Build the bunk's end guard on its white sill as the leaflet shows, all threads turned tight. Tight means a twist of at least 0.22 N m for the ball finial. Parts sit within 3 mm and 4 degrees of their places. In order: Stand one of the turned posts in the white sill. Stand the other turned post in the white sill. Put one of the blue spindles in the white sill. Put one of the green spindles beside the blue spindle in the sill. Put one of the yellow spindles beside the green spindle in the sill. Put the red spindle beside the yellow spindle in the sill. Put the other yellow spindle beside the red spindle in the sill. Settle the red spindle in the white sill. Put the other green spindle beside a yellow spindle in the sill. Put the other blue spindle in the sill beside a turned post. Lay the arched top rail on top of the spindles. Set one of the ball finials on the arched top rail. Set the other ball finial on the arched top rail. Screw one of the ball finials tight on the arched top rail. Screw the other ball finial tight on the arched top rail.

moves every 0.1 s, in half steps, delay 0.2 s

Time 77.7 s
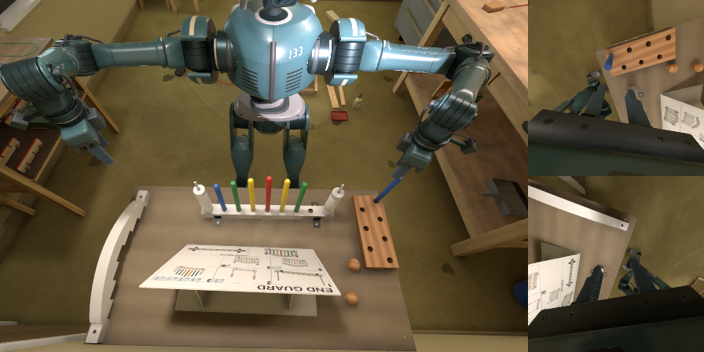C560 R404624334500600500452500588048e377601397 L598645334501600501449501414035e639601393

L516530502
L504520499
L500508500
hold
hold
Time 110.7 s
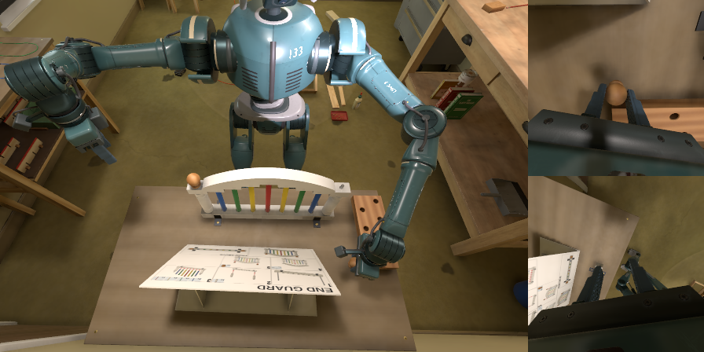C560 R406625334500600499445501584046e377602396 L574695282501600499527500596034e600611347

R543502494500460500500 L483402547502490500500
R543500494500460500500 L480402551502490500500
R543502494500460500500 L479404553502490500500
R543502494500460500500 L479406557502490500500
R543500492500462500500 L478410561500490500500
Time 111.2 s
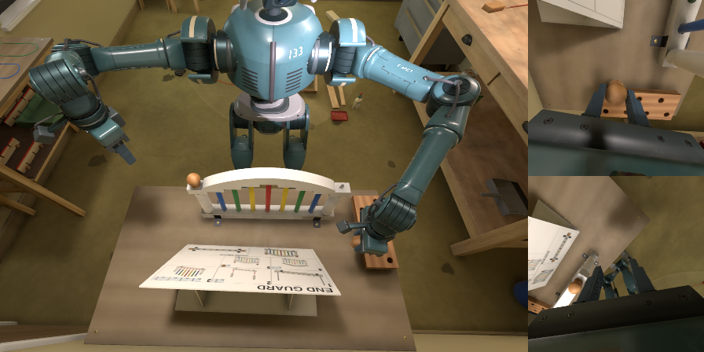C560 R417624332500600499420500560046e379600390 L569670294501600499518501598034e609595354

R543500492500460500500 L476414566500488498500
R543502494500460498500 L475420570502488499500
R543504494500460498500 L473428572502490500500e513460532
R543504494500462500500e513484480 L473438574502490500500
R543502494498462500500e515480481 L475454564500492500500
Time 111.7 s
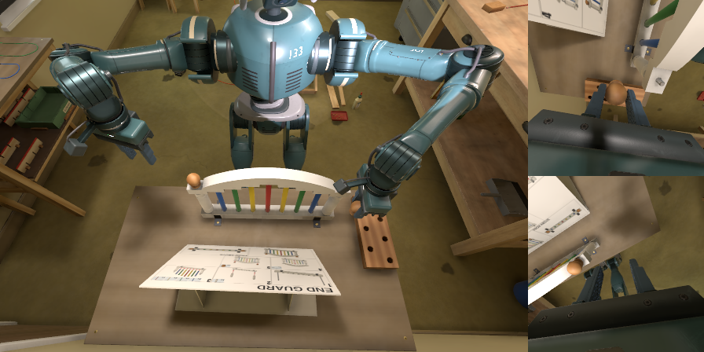C560 R428625330500600499404500527046e383599383 L563647310501600499508501600034e615584363

R543502494498460500500e515486479 L482474551500494500500
R543504494500460500500e519492474 L489496530
R543506492500460500500e519494474 L493514513
R543506492500460500500 L497514503
R543506494500462500500
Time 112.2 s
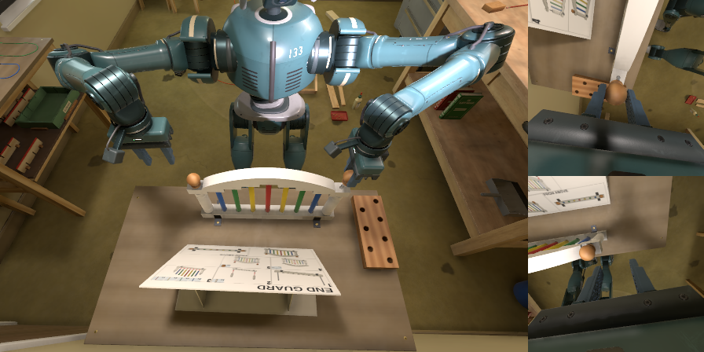C560 R440626329500600499400500491046e387596377 L558637325501600499502501600034e618578370

R543508494500462498500
R541508493500462498500
R534508494500468500500
R528510496500474500500
R517520498500482500500
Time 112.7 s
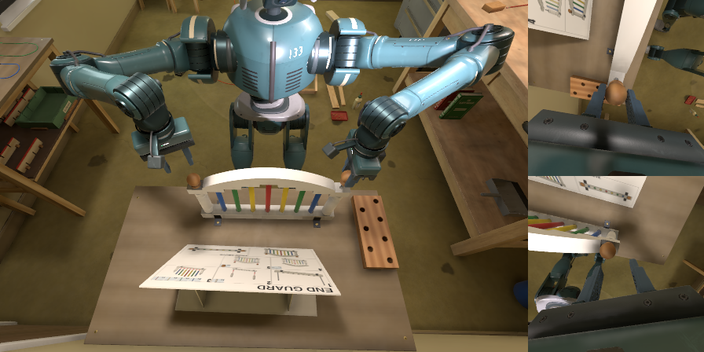C560 R451627327501600499410500456046e392595369 L558639325501600499502501600034e618578369

R509526498
R502520499500498500500
hold
hold
hold
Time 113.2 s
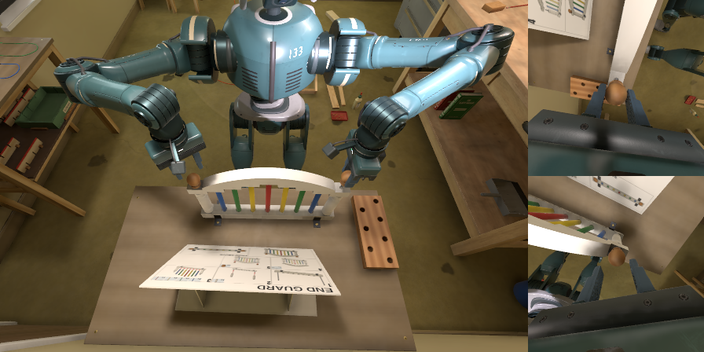C560 R455632326500600499417500444046e395597366 L558639325501600499502501600034e618578369

L498512500
L499524498
L500526498
L500520498
L500518500
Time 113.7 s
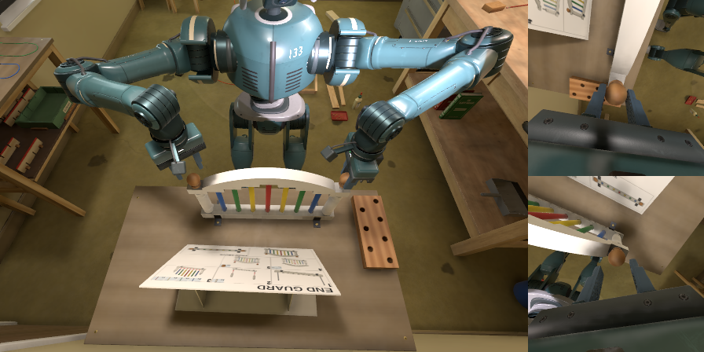C560 R455632326500600499417500444046e394597367 L557642325501600499502501600034e618579369

L500516500
L500510500
hold
hold
R502500500500500500497
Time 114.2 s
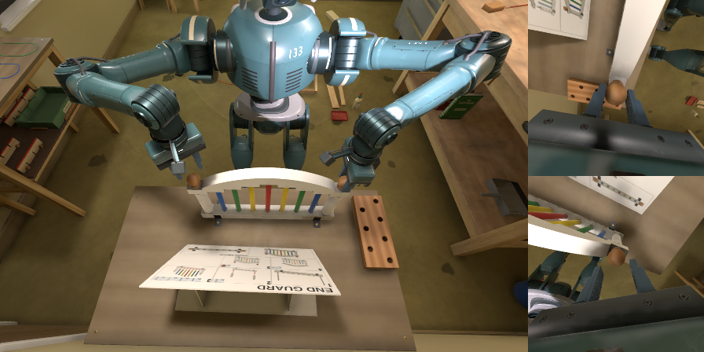C560 R455632326500600499417500444046e394597367 L557646325501600499502501600034e618581368

R502500500500500500497
R500508500
R498524500
R498538500
R499544498
R500540498
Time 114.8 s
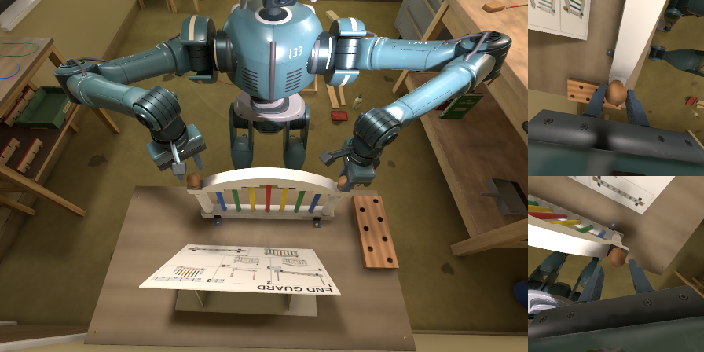C560 R455634326500600499417500444043e394598367 L557646325501600499502501600034e618581368

R500534498e495510503
R500522500e495502505
hold
hold
hold
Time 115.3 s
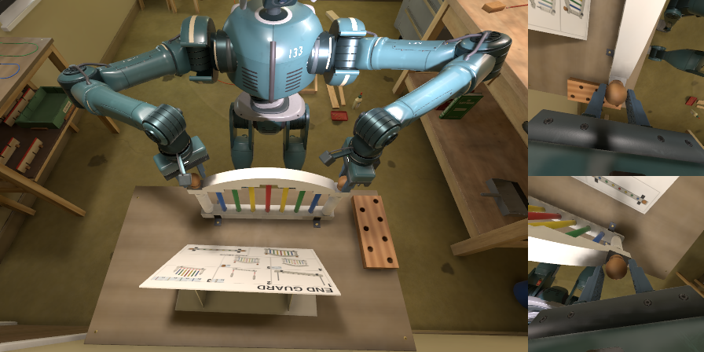C560 R455644326500600499417500444043e393601367 L557646325501600499502501600034e618581368

hold
R500500498
R501502496500500500460
R501502496500500500460
R500500498500500500462
hold
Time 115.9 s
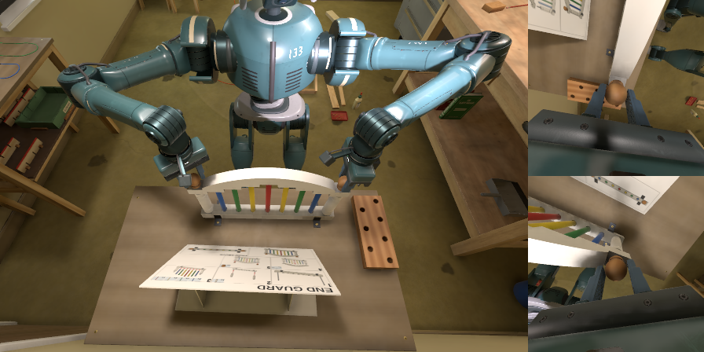C560 R455644325501600499417500444036e393601367 L557646325501600499502501600034e618581368

R500500498500506500500 L500502500500506500500
R500500498500544500500 L500502500500542500500
R500500498500584500500 L500502500500582500500
R500500498500606500500 L500502498500604498500e503510497
R500500498500610500500 L500502498500608498500
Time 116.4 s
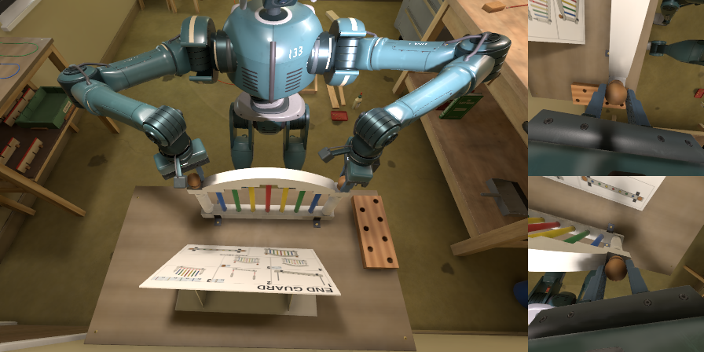C560 R455644325500600499407500462034e393601367 L557646325501600499522501598034e618582368

R500500498500612500500 L500502498500608498500
R500500498500612500500e502490500 L500502498500608498500
R500500498500610500500 L500502498500608498500
R500500498500610500500 L500502498500608498500e499508496
R500500498500610500500 L500502498500608498500
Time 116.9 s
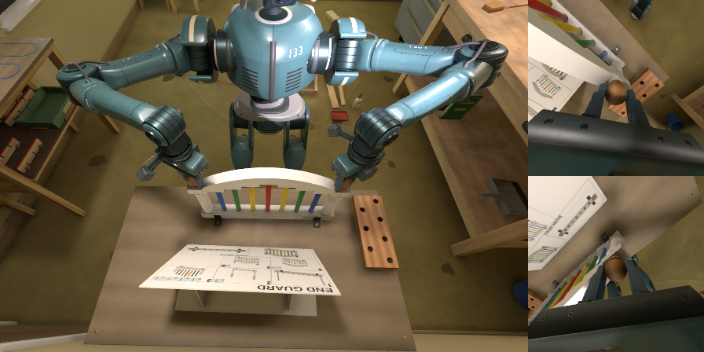C560 R455644325501600499418501557034e393600368 L557646325500600499593500537034e620585367

R500500498500608500500 L500502498500608498500
R500500498500608500500e502490500 L500502498499608498500
R502500499500610500500 L500502498499608498500
R502500499500610500500 L500502498499608498500e499504498
R500500498500610500500 L500502498499608498500
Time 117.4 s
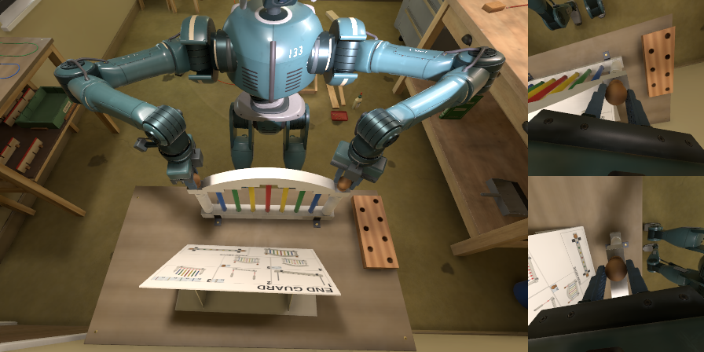C560 R455644326500600499502501600034e393599368 L557646325500600500583500444034e620588366

R500500498500610500500e501488502 L500502498499608498500
R500500498500610500500 L500502498499606498500
R501500496500610500500 L500502498499608498500
R501502496500610498500 L500502498499608498500e502506499
R501502496500610498500 L500502500500608500500
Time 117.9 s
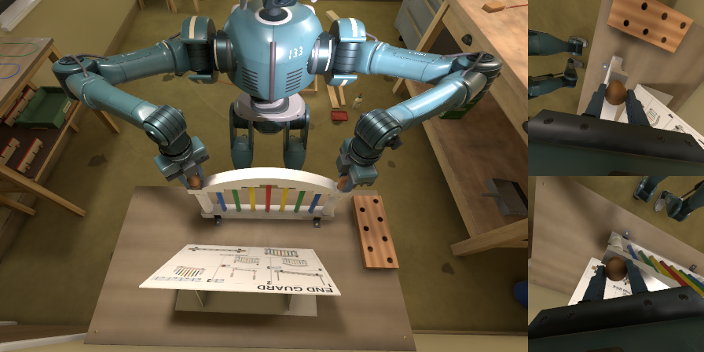C560 R455644326500600499585501552034e393596369 L557646325501600500500500400034e620591365

R501502496500610498500 L500502500500606500500
R501502496500610498500e501490502 L500502500500608498500
R501502496500610498500 L500502500500608498500
R501502496500610500500 L500502500500608498500e500502500
R501502496500610500500 L500502500500608498500
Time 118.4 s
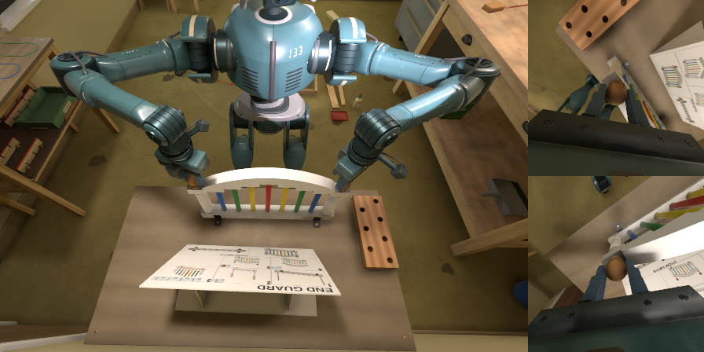C560 R455644326500600499590500457034e393594369 L557646325501600499417500444034e621593365

R499502498500610500500 L500502500500608498500
R499502498500610500500e501490502 L502502500501608496500
R499502498500610500500 L502502500501608496500
R499502498500602500500 L502502500501600496500
R499502498500566500500 L502502500499564496500e500498500
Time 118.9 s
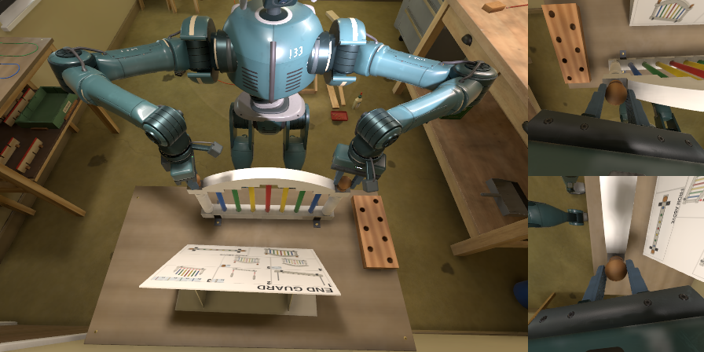C560 R455644326501600499513499401034e393592369 L557646325500600499407500538034e621595365

hold
L502502500499504498500
R499502498500500500500
hold
R499502498500492500510 L502502500500492498510
R499502498500456500507 L502502500500456498507
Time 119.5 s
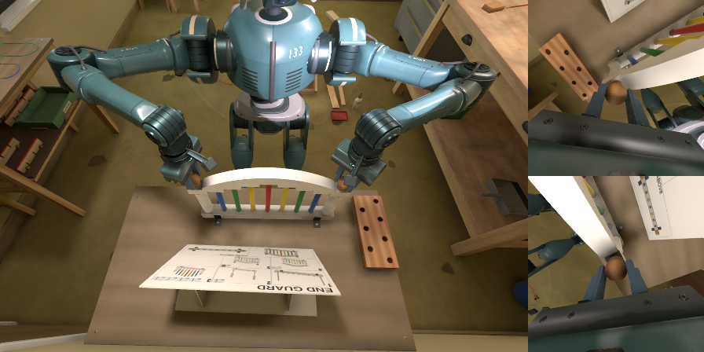C560 R455644326501600499474499403034e393591370 L557646325500600499428500570034e621596364

R500500500500418500500e500500500 L500502498498416500500
R501500502500398500500 L500498498498396500500
R501500502498392500500 L500498500500392500500
R500500500500392500500 L500500500500392502500e500492502
R499500498500394500500 L500500500500394502500
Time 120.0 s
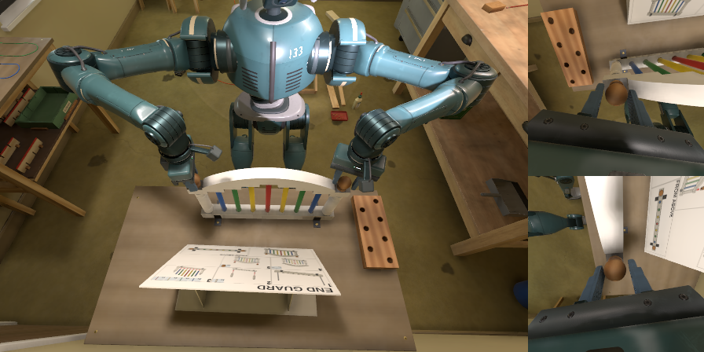C560 R455644325501600499523499403041e393592369 L558646325501600499404501527041e621595364

R500500500500394500500 L500500500500394502500
R500500500498392500500 L500500500500392502500e496488501
R500500500500392500500e500506498 L498500500500392500500
R500500500500394500500 L500500500500394500500
R500500500500394500500 L500500500500392502500
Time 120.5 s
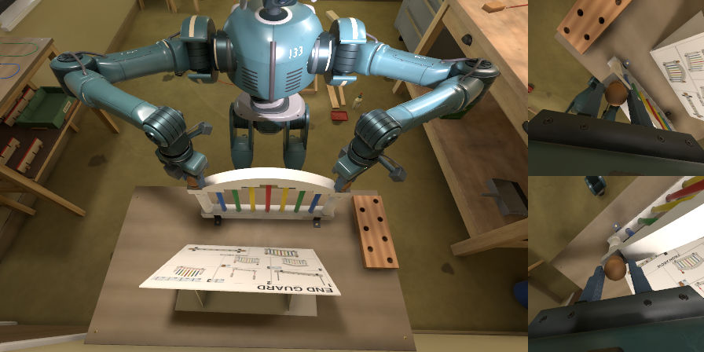C560 R455644325501600499593499464041e393595369 L558646325501600499424500436041e621593365

R500500500500392500500e498506500 L500500500500392502500
R500500500500392500500 L500500500500392502500
R500500500500394500500 L500500500500394500500e499486504
R500502500500394500500 L500500500500394500500
R500500500500392500500e498502501 L500500500498392501500
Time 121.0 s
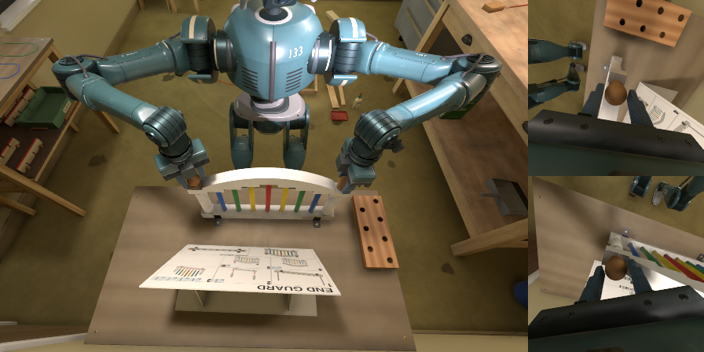C560 R455644325500600499582500557041e393596368 L557646325501600500510500401041e621591365

R500500500500394500500 L500500500498392501500
R500500500500394500500 L500500500500392500500
R500500500500392500500 L498500500500394500500e496486501
R500500500500392498500 L498500500500394502500
R500500500500394498500 L500500500500394502500
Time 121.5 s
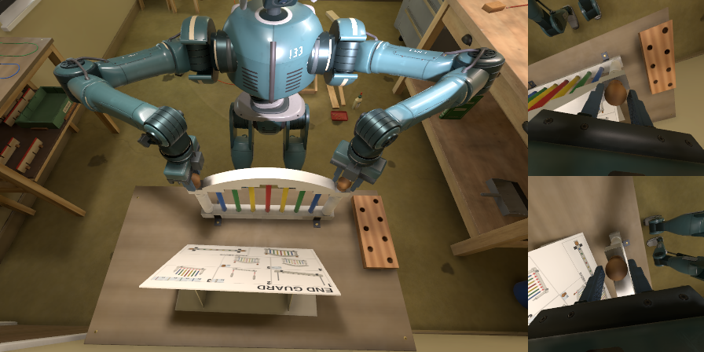C560 R455644325500600499500501600041e393598368 L558646325501600499588499453041e620589366

R500500500500394500500e500502500 L502500500500392502500e497486503
R500500500500394500500 L500500500500392500500
R500500500500392500500 L500500500500394502500
R500500500500392500500 L500500500500394502500
R500500500500394500500e500502500 L500500500500392502500e495484503
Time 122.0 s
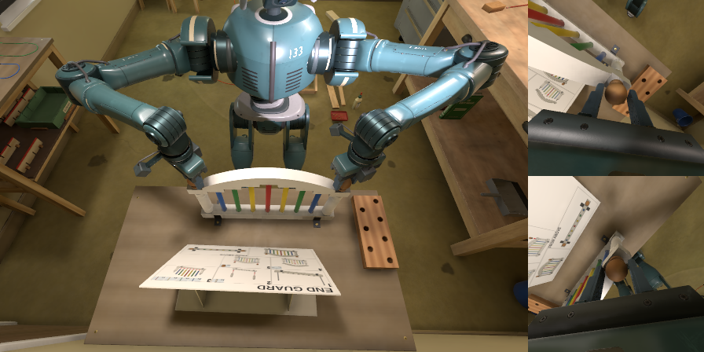C560 R455644325501600499417501556041e393600368 L557646325501600499589499546041e619585367

R500500500498394500500 L500500500500392500500
R500500500498408500460 L500500500500406500460
R500500500500478500500 L500500500500480500500
R500500500502558500500 L500500500500560500500
R500500500500600500500 L500500500500600500500e502510499
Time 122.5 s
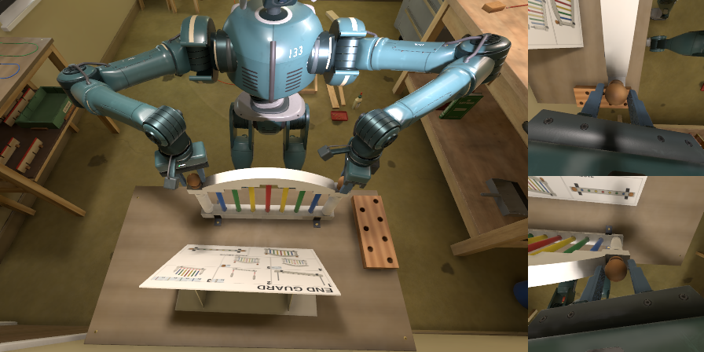C560 R455644325501600499406500467036e393601368 L558646325501600499515500599037e618582367

R500500500500608500500e499486504 L500500500500608498500
R500500500500608500500 L500500500500608498500
R500500500502608500500 L500500500500608498500
R500500500500608500500 L500500500500608498500
R502500500500608500500 L500500500500610498500e501508496
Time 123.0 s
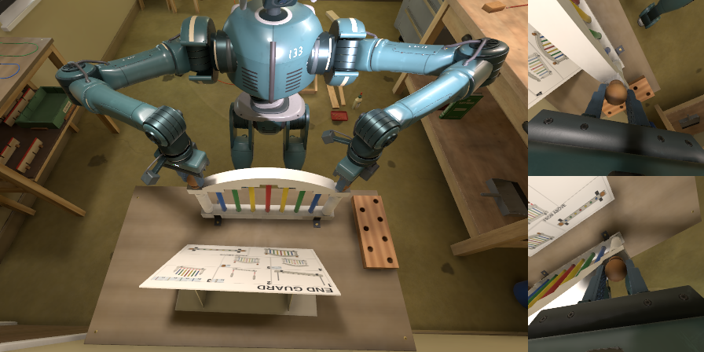C560 R455644325500600499409501541035e393600368 L557646325501600499579500561034e619585367

R502500499500608500500 L500500500502610499500
R502500499500608500500 L500500500501608496500
R502500499500608500500 L500500500500608498500
R502500499500608500500e501490502 L500500500500608498500e500506498
R502500499500608500500 L500500500500608498500
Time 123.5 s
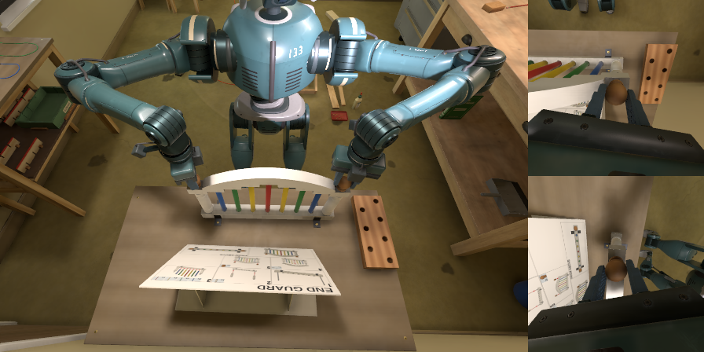C560 R455644326500600499483501599035e393599368 L557646325500600499595499468034e620588366

R502500499500606498500 L500500500500608498500
R503500497500608498500 L502500500499610498500
R503500497500608500500e502488500 L502500500499608498500e500504498
R501500496500608498500 L502500499499608498500
R501500496500608498500 L500500498499608498500
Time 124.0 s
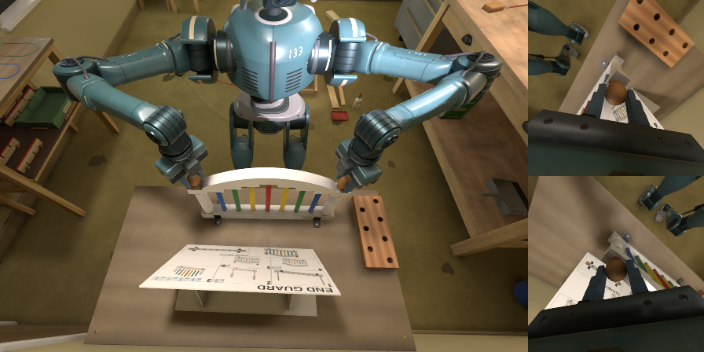C560 R455644326500600499572501569035e393597368 L557646325500600500525500403034e621591365

R501500496500608500500 L500500498500608498500
R501500496500608500500e501490502 L502500499499608498500e502504500
R501500496500608500500 L502500499499608498500
R501500496500608500500 L502500499500608498500
R499500496500608500500 L502500499500608498500
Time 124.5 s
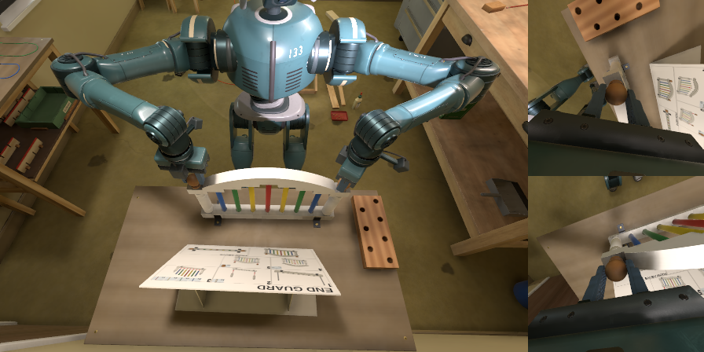C560 R455644326500600499598500479035e393595369 L557646325501600499434500425034e621593365

R499500496500608500500e499488504 L502500499500608498500e499506498
R499500496500608500500 L502500499500610498500
R499500498500608500500 L502500499501608496500
R499500498500608500500 L502500499501608496500e499502498
R499500498500602500500 L502500499499602498500
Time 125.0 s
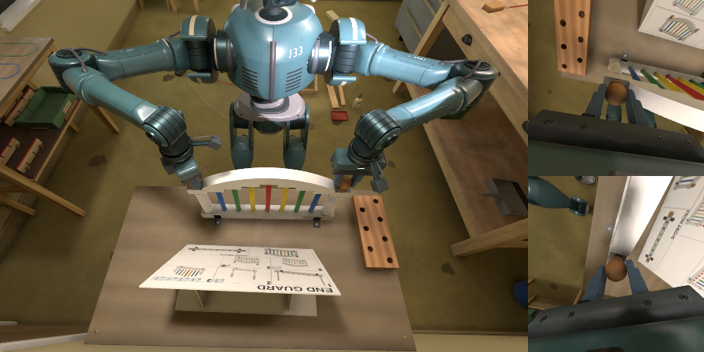C560 R455644326501600499538499407035e393592369 L557646325500600499401500514034e621595365

R499500498500566500500 L502500499499564498500
L500500498499524498500
hold
hold
R499500498500456500510 L502500499499456498510
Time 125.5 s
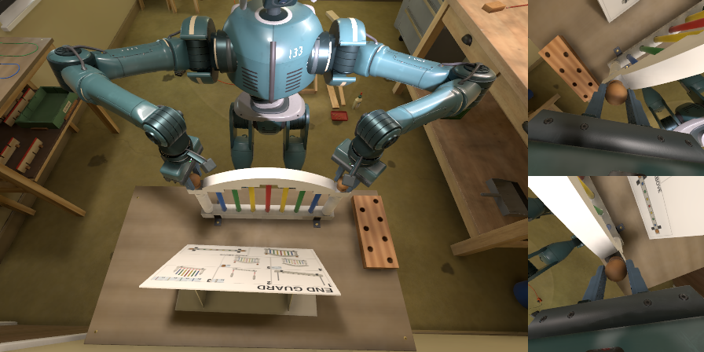C560 R455644325501600499471499404035e393591370 L557646325500600500432500573034e621596364

R499500498500414500507e500502498 L500500498499412498507
R500502500500394500500 L500500500500394500500
R500500502500392500500 L500500502500394500500
R500500502500392500500 L500500502500392500500e498488501
R500500500498392500500 L498500500500392502500
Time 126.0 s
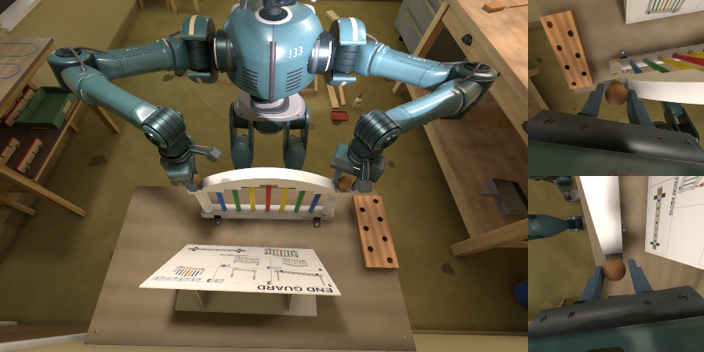C560 R455644325501600499520499402042e393592369 L557646325501600499405501532041e621596364

R500500500498392500500e500502500 L500500500500392502500
R500500500498392500500 L502500500500392502500
R500500500500392500500 L500500500500392502500
R500500500500392500500 L500500500500392502500e498490501
R500500498500392500500 L500500500500392500500
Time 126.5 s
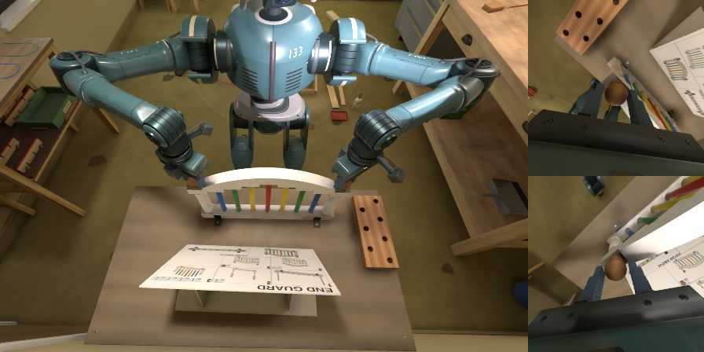C560 R455644325501600499592499462042e393594369 L558646325501600499421500439041e621594365

R500500500500392500500 L500500500500390500500
R500500500500394500500 L500500500500392502500e499488504
R500500500498394500500 L500500500500392502500
R500500500498392500500e500502500 L500498500500392502500
R500500500500392500500 L500500500500392500500
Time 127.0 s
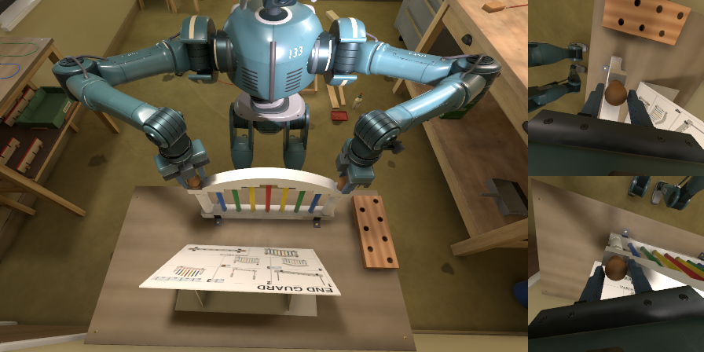C560 R455645325500600500583500555042e393597368 L557647325501600500507500400041e621591365

R500500500500392500500 L500500500500392500500
R500500500500392500500 L500500500500392502500e497486503
R500500500500392500500 L500500500500392502500
R500500500500392500500e500500500 L498500500498392500500
R500502500500394500500 L498500500500392500500
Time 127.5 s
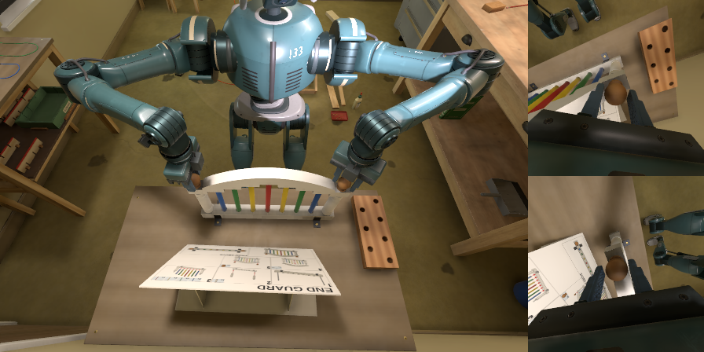C560 R455645325500600499501501600042e393599368 L558647325501600500587499450041e620588366

R500500500500392500500 L500500500500392502500
R500500500500392500500 L502500500500392502500e499484506
R500500500500392500500 L500500500500392502500
R500500500500392500500 L498498500500392500500
R500500500500392500500 L500500500500390500500
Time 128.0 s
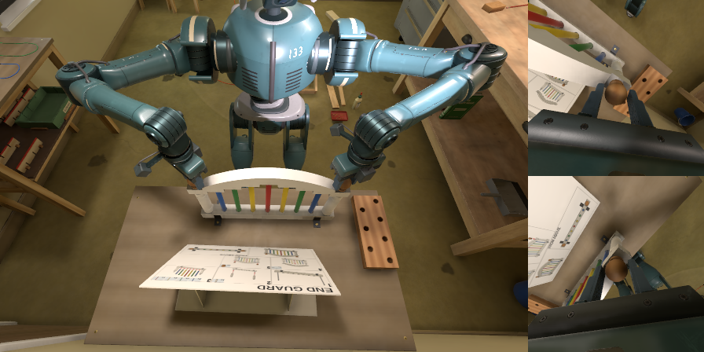C560 R455645325500600499418501557042e393600368 L558647325501600500590500545041e620585367

R500500500500392500500e498502501 L500500500500390502500
R500500500500408500460 L500500500500406502460
R500500500500480500500 L500500500500480500500
R500500500500558500500 L500500500500558498500e500504498
R500502500500598500500 L500500500500600498500
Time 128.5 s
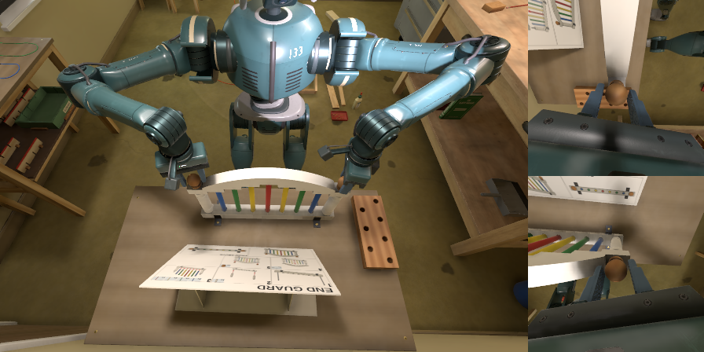C560 R455645325501600499406500467038e393601367 L557646325501600499516501599038e619582367

R500502500500608500500 L500500500500608498500
R500502500500608500500e500490502 L500500500500610498500e502510499
R500502500500608500500 L500500500500610498500
R500502500500608500500 L500500500500608498500
R502502500500608500500 L500500500500608498500
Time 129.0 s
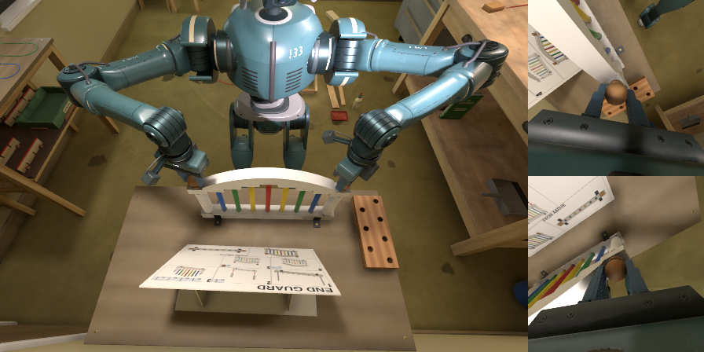C560 R455644325500600499409501541035e393600368 L557646325501600499580500560034e619585367

R502502500500608500500 L500500500501608496500e499506496
R502502499500608500500 L500500500501608496500
R502502499500608498500e502490500 L500500500501608496500
R502502499500608498500 L500500500501610496500
R502502499500608500500 L500500500499610496500
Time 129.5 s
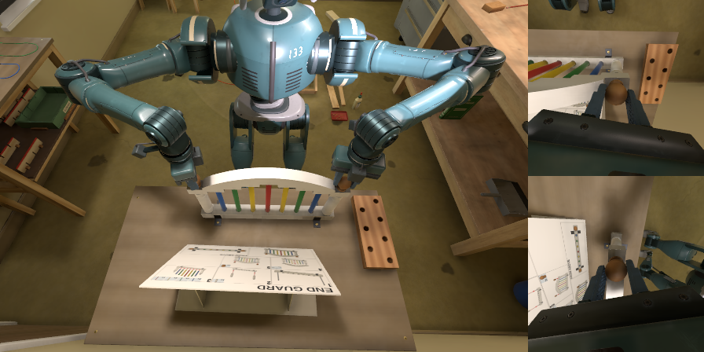C560 R455645326500600499483501599035e393599368 L557646325500600499595500468034e620588366

R502502499500608500500 L500500500499608498500e500506498
R503502497500608498500 L500500500499608498500
R503502497500608498500e502492500 L500500498499608498500
R501502496500608500500 L500500498499608498500
R501502496500608500500 L500500498499608498500e500508498
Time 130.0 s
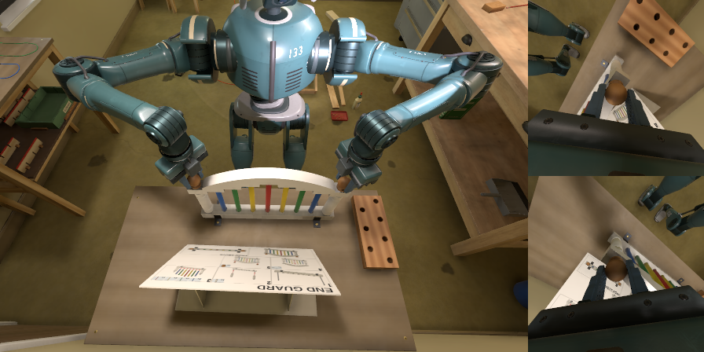C560 R455645326500600499572501569035e393597368 L557647325500600500525500403034e621591365

R501502496500608500500 L500500498499608498500
R501502496500608500500e501488502 L502500499499610498500e502504500
R501502496500608500500 L502500499500610500500
R501502496500608500500 L500500498500608498500
R499502496500608500500 L500500498500608498500
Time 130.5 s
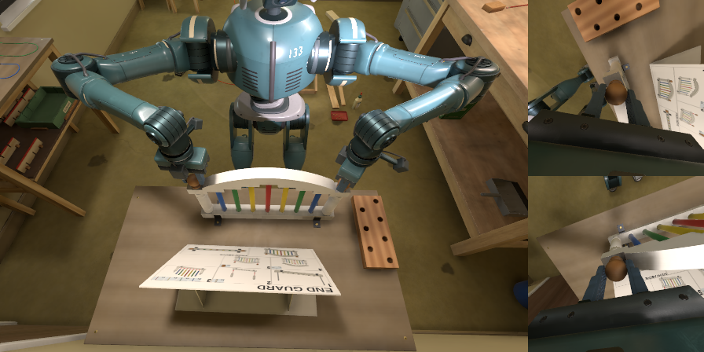C560 R455645326500600500598500479035e393595369 L557647325501600499433500425034e621593365

R499502496500608500500 L500500498500608498500e502502500
R499502496500608500500 L502500499500608498500
R499502498500608500500e501488502 L502500499500608498500
R499502498500608500500 L502500499501608496500
R499502498500602500500 L502500499499602496500
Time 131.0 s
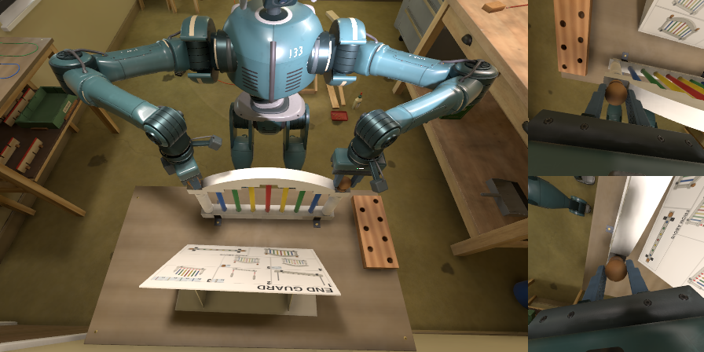C560 R455645326501600499537499407035e393593369 L557647325500600499401500514034e621595365

R499502498500564500500 L500500498499564496500
R499502498500524500500 L500500498499524498500
hold
hold
R499502498500458500510 L500500498499456498510
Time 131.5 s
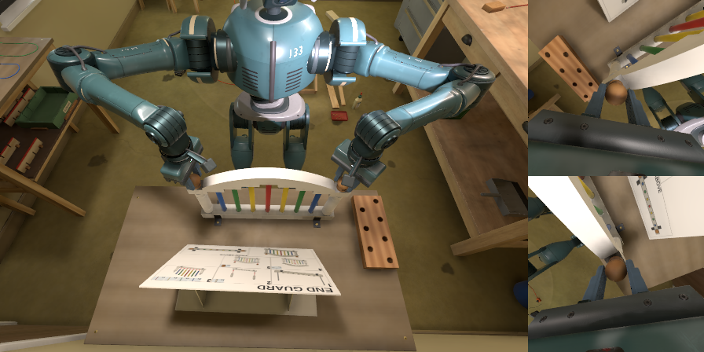C560 R455645325501600499471499404035e393591370 L557647325500600500432500573034e621597364

R498502500500414500507 L500500498499414498507e500488502
R498500500500392500500 L500500498498394500500
R500498500500392500500e500504498 L500500502500392500500
R502500500500392500500 L501500502500392502500
R500500500498392500500 L500500500500392502500e498490501
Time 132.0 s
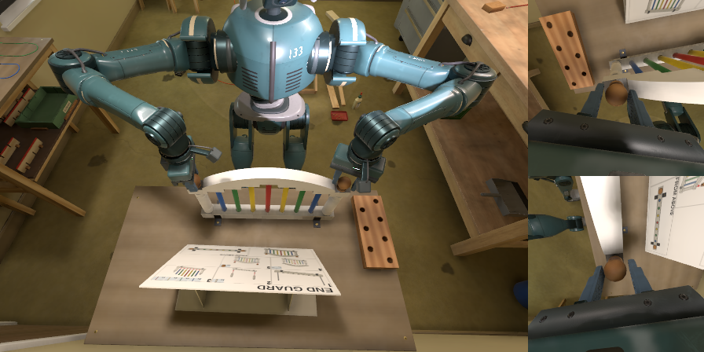C560 R455645325501600499520499402042e393593369 L557647325501600499405501532041e621595364

R500500500498392500500 L500500500500392502500
R500500500500392500500 L500500500500392500500
R500500500500392500500e500502498 L500502500500392500500e500490502
R500500498498394500500 L500500500500392502500
R500500500498394500500 L500498500500392502500
